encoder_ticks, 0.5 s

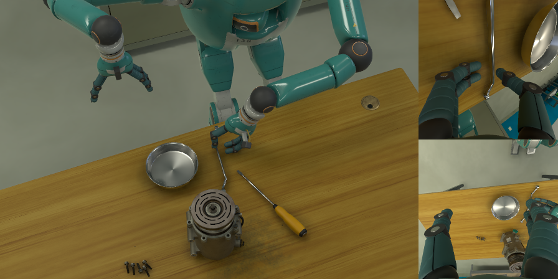R joints -56 102 108 106 -68 108 115, 357 -452 273, 0 0 -100, 0 100 0, 126, tips 0 -75 146, 12 74 147, -12 74 147. L joints 102 19 -70 82 -96 64 -19, 446 -208 24, -9 -49 -87, -14 -86 50, 25, tips 0 22 145, 12 -20 146, -12 -21 146. Torso joints 372. Camera 1522 -479 1729, -54 12 -83, 28 96 -4
1406,3208,3271,3254,1270,3274,3360,126,0,-75,146,12,74,147,-12,74,147,3211,2269,1256,2980,956,2771,1835,25,0,22,145,12,-20,146,-12,-21,146,372

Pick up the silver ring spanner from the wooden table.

1406,3208,3271,3254,1270,3274,3359,126,0,-75,146,12,74,147,-12,74,147,3246,2233,1244,2918,961,2807,1844,19,0,17,144,12,-16,145,-12,-17,145,372
